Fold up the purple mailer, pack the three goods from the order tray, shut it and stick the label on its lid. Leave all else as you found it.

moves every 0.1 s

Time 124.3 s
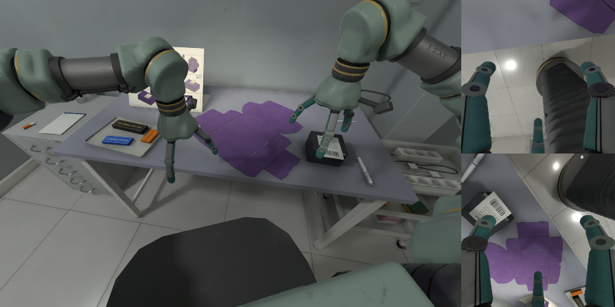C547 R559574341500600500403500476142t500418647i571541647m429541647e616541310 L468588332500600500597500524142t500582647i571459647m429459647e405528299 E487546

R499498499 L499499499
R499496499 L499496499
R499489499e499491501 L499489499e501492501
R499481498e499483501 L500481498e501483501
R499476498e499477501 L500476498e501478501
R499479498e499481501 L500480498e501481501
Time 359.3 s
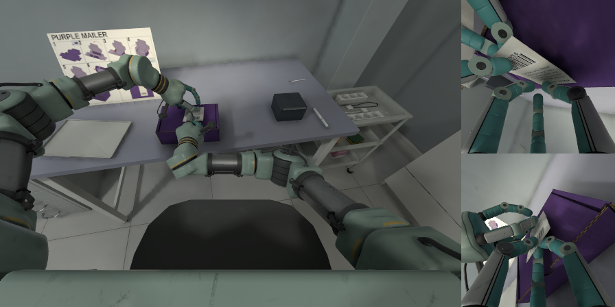C553 R463611371491525597502597476000t500491646i506503646m494503646e539599311 L464609390555577533417554513014t500515647i513493647m487492647e395555311 E500553

L501521498
L501513499
L502509498
Lt500507504
Lt500509505
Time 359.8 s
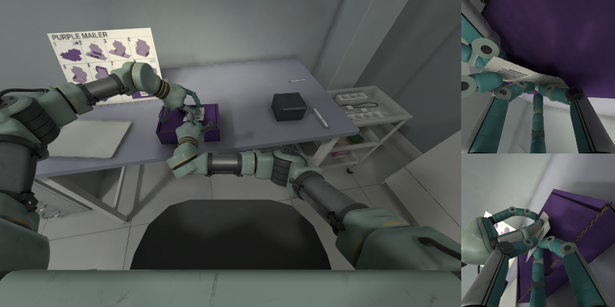C553 R464611372491525597502597476000t500491646i506503646m494503646e539599312 L464612391555576534417554513010t500508643i513493647m487492647e395558311 E500553

Lt500511506
Rt500497500 Lt500513506
Lt500514506
Rt500497500 Lt500515507
Rt500496500 Lt500516507
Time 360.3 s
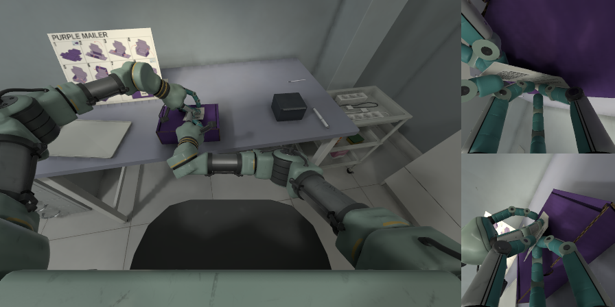C553 R464611372491525597502597476001t500487647i506501646m495501645e539599312 L464612391555576534417554513010t500510644i513493647m487492647e395558311 E500553

Rt500496500i489496494 Lt500517507
Lt500518507
Rt500496499 Lt500519507
L502507498t500520507
Rt500496499 Lt500521507
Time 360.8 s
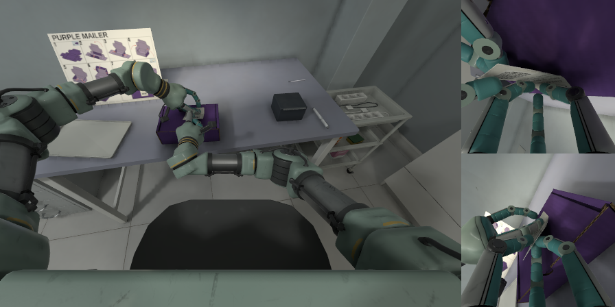C553 R463611372491525597502597476004t500482645i506500645m494500645e539599312 L464611391555576534417554513012t500511645i513493647m487492647e395558311 E500553

Rt500495500 Lt500521507i501500500
Rt500494501 Lt500522507
Rt500493502 Lt500522507
Rt500493502 Lt500522507
Lt500523507i502499500
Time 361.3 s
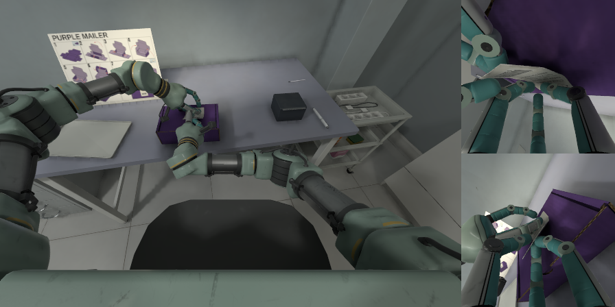C553 R463611372491525597502597476006t500479645i506499645m494499645e539599312 L464611391555576534417555513013t500513645i512492646m487492647e395558312 E500553

R500499500 L500509498499500501500
R501499497
R501499494 L500509498
R502500490t500496501 Lt500522507i503500501
R502500487
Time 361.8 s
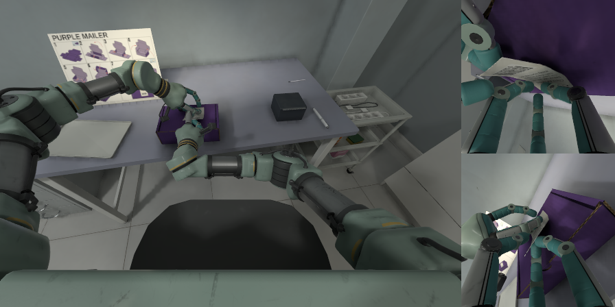C553 R464611369491524597502597476009t500474647i506499645m494499645e539600311 L464611391555576534417554513014t500514645i514492647m487492647e396558312 E500553

R502500483 Li501501500
R503499480 Li499501500
R506495475
R513492471
R528486471e520515491 Lt500523508i499500500
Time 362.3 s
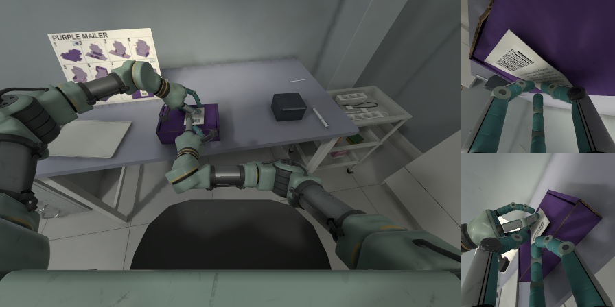C553 R465610361491525597502597476009t500474647i506499645m494499645e540606308 L464611391555576534417554513014t500513645i514493647m487492647e396558312 E500553

R543483475e533514493
R556479483e545509497
R562478491
R563478498
R560479502
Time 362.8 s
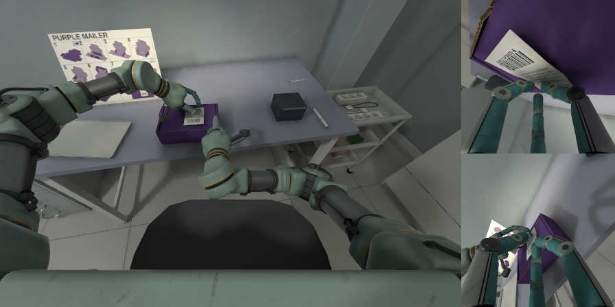C553 R490601354491525597502597475009t500474647i506499645m494499645e558610306 L464611391555576534417554513014t500514646i513493647m487492647e395558312 E500553

R554480504
R546483504 Lt500522506
R530489503
hold
R503498500
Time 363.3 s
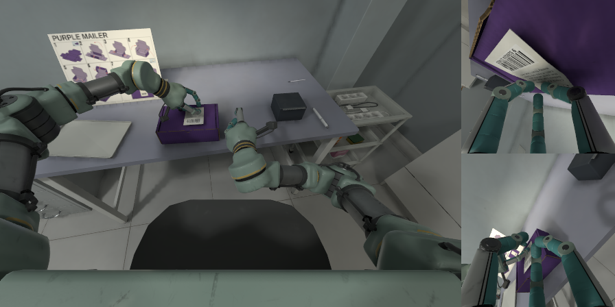C553 R505595355491525597502597476009t500474647i506499645m494499645e574607305 L464611391555576534417554513014t500514646i513493647m487492647e395558312 E500553

hold
hold
R500499500
hold
R500499501
hold
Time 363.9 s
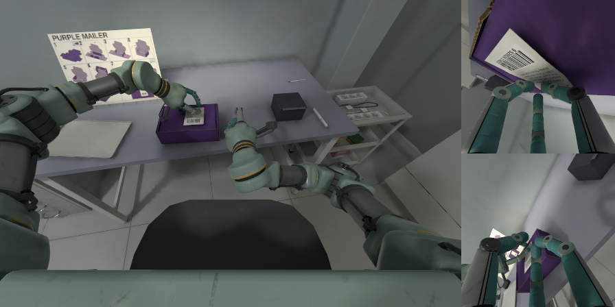C553 R505595355491524597502597476009t500474647i506499645m494499645e574607305 L464611391555576534417554513014t500514645i513492647m487492647e395558312 E500553

hold
hold
L499500498t500521507
L499492496
L499487489
R500499499 L499487482t500517504
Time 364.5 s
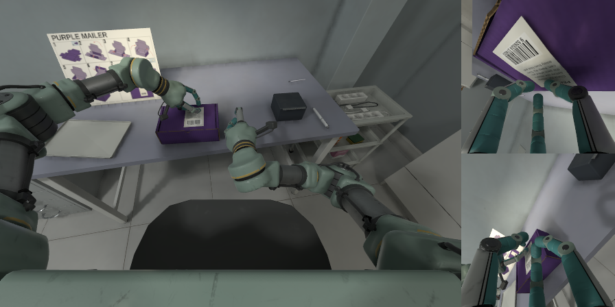C553 R505595355491525597502597476009t500474647i506499645m494499645e574607305 L464608390555577533417554513020t500523650i513492647m487492647e394556311 E500553

L500494476t500510502
L501501475t500503500
L502513482t500495499
L501522490t500492498
L501521496t500492498
